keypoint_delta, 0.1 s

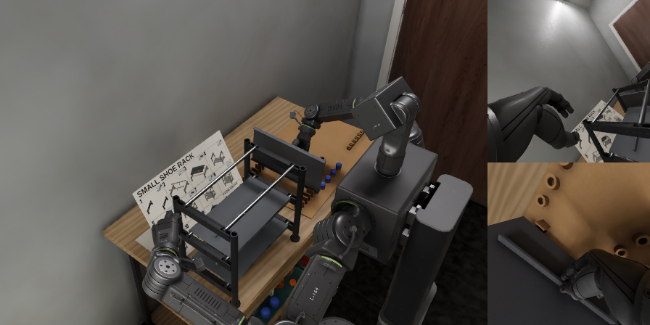R 177 1283 1459, -58 9 -81, 4 100 7, 0, tips 12 33 104, 21 45 106, 5 46 105, -8 34 49, -18 34 44. L -160 965 822, 12 73 67, 21 64 -74, 31, tips 8 -18 104, 18 -61 105, 4 -62 105, -8 -34 56, -18 -33 50. Base. Camera 1407, 0 67 74, 100 0 0

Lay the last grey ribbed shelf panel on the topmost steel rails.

R500458501500499499500499499t508542470i492476486m498480487r499501498l500500500 L500500500499497503501503496t500500500i500499500m500500500r500500499l500500500 B500500500
